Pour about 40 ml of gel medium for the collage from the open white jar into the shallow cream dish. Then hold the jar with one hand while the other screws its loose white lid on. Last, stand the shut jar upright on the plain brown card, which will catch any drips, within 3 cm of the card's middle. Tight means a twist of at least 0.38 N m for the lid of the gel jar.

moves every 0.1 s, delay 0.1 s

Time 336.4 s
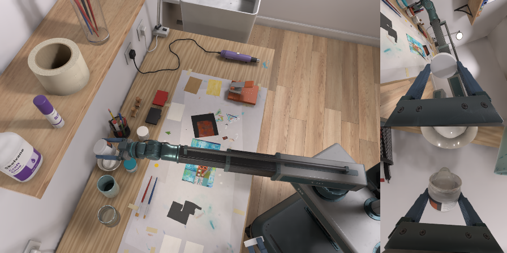C561 R403777373405529514486500401066e488758361 L554758282473500596525403507065e596758230

R503501500500500498500
R502498500
R501498500
hold
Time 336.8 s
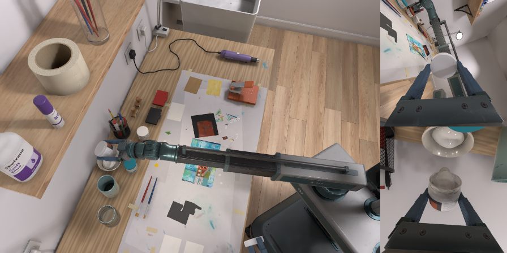C561 R403778373406531514486500401066e488758361 L554758282473500596525403507065e596758230

hold
R502468500502500514500
R503448500503500523500
R503488500500500504500
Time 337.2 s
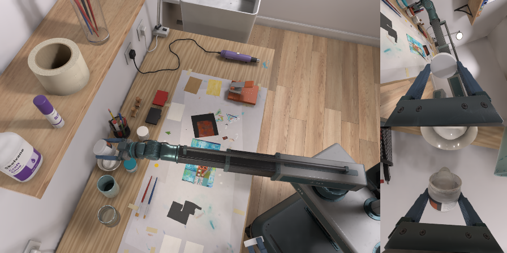C561 R403769373402516514486500401066e490758361 L554758282473500596525403507065e596758230

R499535500498500483500
R499508500500500495500
R503462499502500516500
R505487499500500505500
